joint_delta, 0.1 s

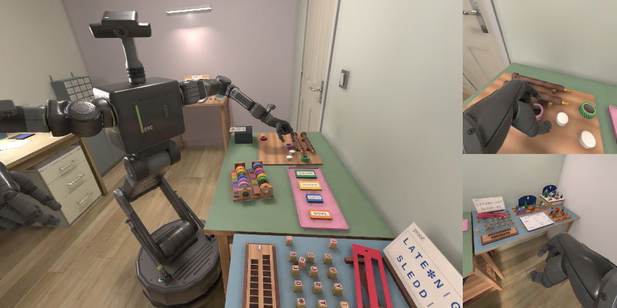R joints 56 112 -46 119 110 -46 35, 377 -413 285, 12 45 -88, 97 -26 0, 21, tips 15 21 125, 15 72 125, 6 43 75, -10 40 66, -21 39 60. L joints 103 107 -123 115 23 -44 128, 384 568 80, 56 -16 -81, -30 -95 -2, 34, tips 15 -13 124, 15 -80 125, 7 -44 74, -10 -40 65, -21 -39 60. Torso joints 263. Base. Camera 847 -412 547, -59 66 -46, 76 64 -6

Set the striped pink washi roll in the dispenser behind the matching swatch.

R499499500499499500501499t500500500i500500500m500500500r500500500l500500500 L539510413443414586597500t500500500i500500500m500500500r500500500l500500500 B500500500
